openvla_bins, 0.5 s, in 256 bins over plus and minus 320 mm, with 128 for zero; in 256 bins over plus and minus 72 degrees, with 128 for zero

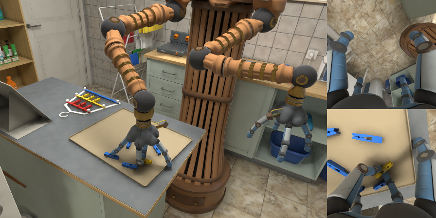R -91 214 974, -7 86 51, -19 49 -85, 8, tips 0 -13 178, 118 0 176, 0 14 178, -130 0 171. L 469 131 930, -6 86 51, -94 -21 25, 195, tips 0 110 179, 110 0 179, 0 -110 179, -110 0 179. Base. Camera 704, 6 -86 -50

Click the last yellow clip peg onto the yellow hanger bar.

125 113 126 128 125 126 0 128 128 128 128 128 128 128 128 128 128 128 128 128 128 128 128 128 128 255 128 128 128 128 128 128 128 128 128 128 128 128 128 128 128
